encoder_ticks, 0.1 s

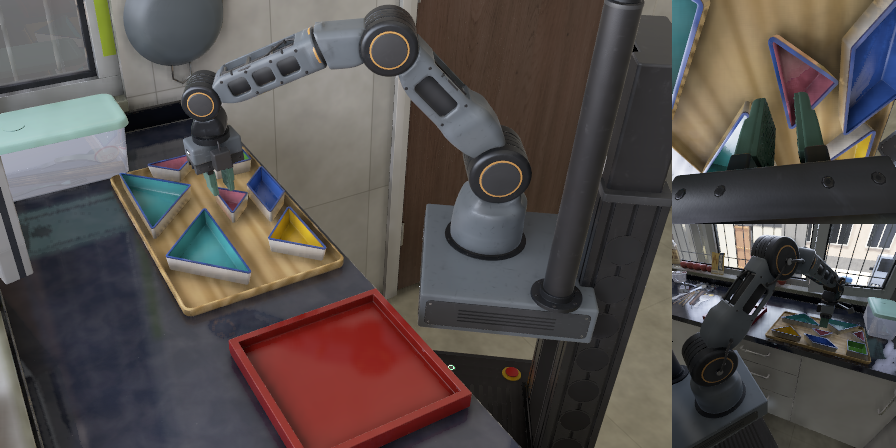R joints -6 35 79 -3 70 61, 576 49 74, -7 -5 -100, -80 -59 8, 21. Torso joints 390. Base. Camera 199 1226 827, 11 -81 -57, -99 -13 1
1977,2451,2947,2019,2840,2741,21,390,0,0,2048

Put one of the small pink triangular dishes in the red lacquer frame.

1980,2468,2965,2018,2807,2739,21,390,0,0,2048
